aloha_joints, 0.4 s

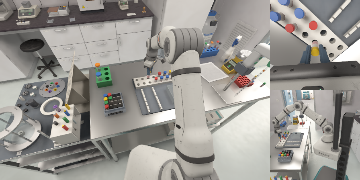R joints -19 46 79 0 55 -52, 664 213 90, 0 0 -100, -95 32 0, 21. Torso joints 554. Base. Head 13 51. Camera -2 167 700, 61 14 -78, 23 -97 0
[-0.338, 0.802, 1.380, 0.002, 0.956, -0.907, 0.19, 0.554, 0.000, 0.000, 0.000, 0.227, 0.890]

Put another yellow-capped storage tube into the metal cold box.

[-0.433, 0.654, 1.528, 0.001, 0.956, -0.813, 0.15, 0.554, 0.000, 0.000, 0.000, 0.227, 0.890]
